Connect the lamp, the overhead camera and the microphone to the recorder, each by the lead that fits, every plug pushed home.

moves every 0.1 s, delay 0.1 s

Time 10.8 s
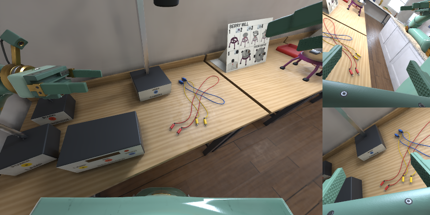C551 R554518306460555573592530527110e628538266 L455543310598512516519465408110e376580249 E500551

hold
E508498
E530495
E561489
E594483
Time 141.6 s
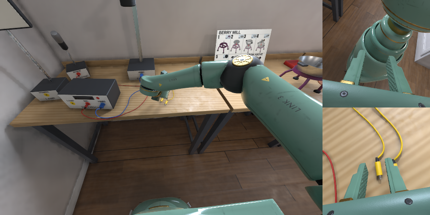C548 R498607371521577561594501466022e549536312 L420612223580559513526485405036e381521173 E495548

R496516491
R497515492
R498513494500499500500
R499511497
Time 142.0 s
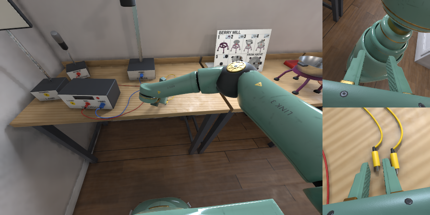C548 R497614367521577561594500466022e548540312 L420612223580559513526485405036e381521173 E495548

R500508500
R500506500
hold
hold
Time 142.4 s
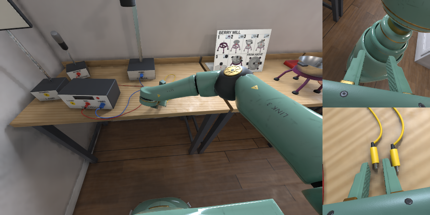C548 R497617367521576561594500467022e547542312 L420612223580559513526485405036e381521173 E495548

hold
R500502499499500500478
hold
hold
hold
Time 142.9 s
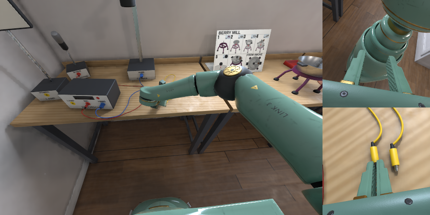C548 R497616367521577561594500467004e547542312 L419612223580559513526486405036e381521173 E495548

hold
hold
R500498501499496501500
R500492502499491501500 L500500502500501500500
R502486502499487502500 L503500511502504499500
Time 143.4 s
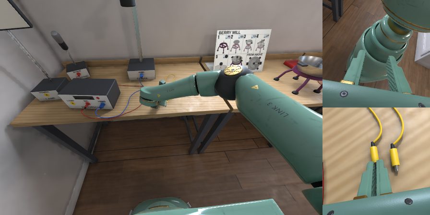C548 R497616367520577561595500469004e548542312 L420612223580559513526485405036e381521173 E495548

R504484501497483502500 L506502522504508499500
R506486502496482502500 L512503535506512498500
R508490502495483503500 L517503544508514498510
R510491502495483504500 L521502547510515498500
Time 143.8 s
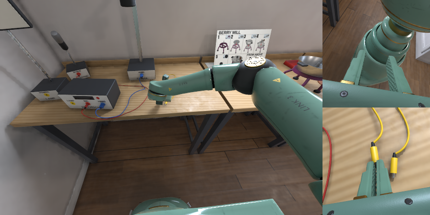C548 R498610367503580560600502492004e560537313 L422613232582557506514490402036e373527181 E495548

R512492502494483504500 L524501546511514498500
R513494502494483504500 L527499545511512498500
R513495502493483504500 L531498544511510497500
R513496501493483505500 L534497542512509497500
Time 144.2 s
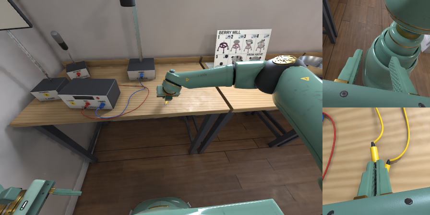C548 R503607368484584552598508517004e574536311 L433614253584553497493505400046e362538204 E495548

R513495501494484506500 L536496540513508497500
R513494500495484506500 L538494539513507497500
R513494500496483505500 L539492538513505497500
R512493499497482505500 L540491536514504496500
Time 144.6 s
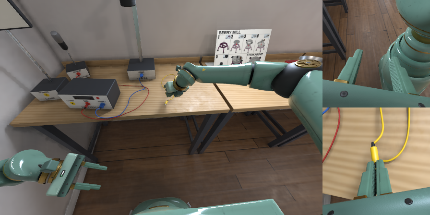C548 R508605369467586538590517540004e585538308 L449612271586550494480524405046e360543231 E495548

R512492498499482506500 L541491535514503495500
R511490497501482506500 L543489534514501495500
R511490495502482505500 L543488533514500496500
R510489494503482504500 L543487532514499496500
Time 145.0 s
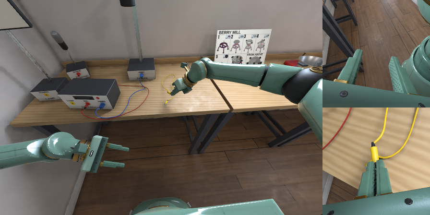C548 R513602368451584525575525562004e592540305 L467608286590545499477544413046e365548251 E495548

R509490493504482503500 L543486532514498495500
R509489493505483503500 L543485532515496495500
R509489493505483503500 L543484532515495495500
R509490492505482503500 L542484532515493496500
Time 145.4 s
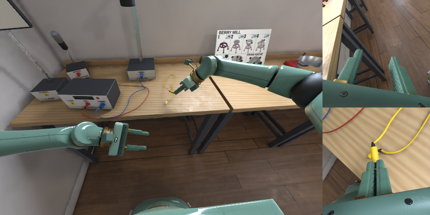C548 R518597365442580515554524580004e597542302 L487603300592537509482563424046e375554267 E495548

R508490492505482503500 L541484533516491496500
R508490491505482502500 L537485534517490497500e532500531
R508491491504482501500 L532486533516489498500e532498528
R507492491504482502500 L527487533515488499500e532496525
